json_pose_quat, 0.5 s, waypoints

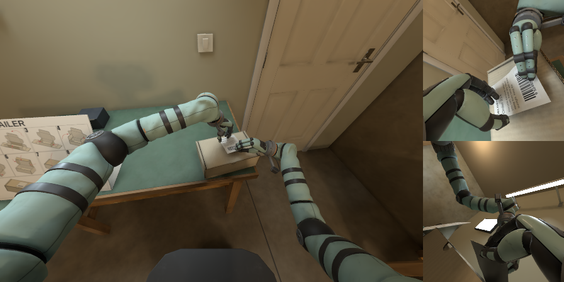R 510 -103 115, 14 91 -40, -2 41 91, 0, tips 16 29 106, 17 37 101, 5 36 99. L 563 -54 116, -6 6 -100, -66 75 9, 30, tips 13 -18 105, 18 -61 106, 3 -61 105. Base. Head 0 40. Camera 150 -1 556, 67 0 -74, 0 -100 0
{"right": {"position": [0.510, -0.103, 0.115], "rotation": [0.063, 0.031, 0.836, 0.543], "gripper": 0.000, "thumb": [0.016, 0.029, 0.106], "index": [0.017, 0.037, 0.101], "middle": [0.005, 0.036, 0.099]}, "left": {"position": [0.563, -0.054, 0.116], "rotation": [0.018, 0.353, -0.934, -0.041], "gripper": 0.030, "thumb": [0.013, -0.018, 0.105], "index": [0.018, -0.061, 0.106], "middle": [0.003, -0.061, 0.105]}, "base": [0.000, 0.000, 0.000], "head": [0.000, 0.699]}

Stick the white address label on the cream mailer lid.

{"right": {"position": [0.508, -0.103, 0.111], "rotation": [0.063, 0.031, 0.837, 0.542], "thumb": [0.015, 0.041, 0.102], "index": [0.016, 0.029, 0.096], "middle": [0.005, 0.034, 0.098]}, "left": {"position": [0.565, -0.061, 0.092], "rotation": [0.015, 0.355, -0.934, -0.044], "middle": [0.003, -0.061, 0.106]}, "base": [0.000, 0.000, -0.001]}
